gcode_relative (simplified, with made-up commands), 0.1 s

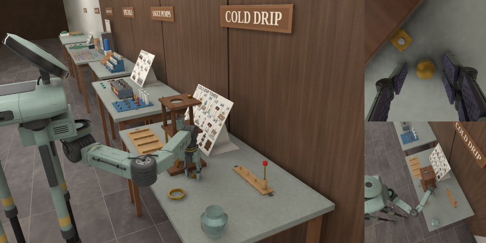R 731 -64 20, 5 5 -100, 71 -71 0, 52. Base. Camera 212 -1287 854, 34 86 -38, 92 -39 -7

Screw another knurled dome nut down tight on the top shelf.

G91 G1 X0.0 Y0.0 Z0.0 A0.0 B0.0 C0.0 S15.8
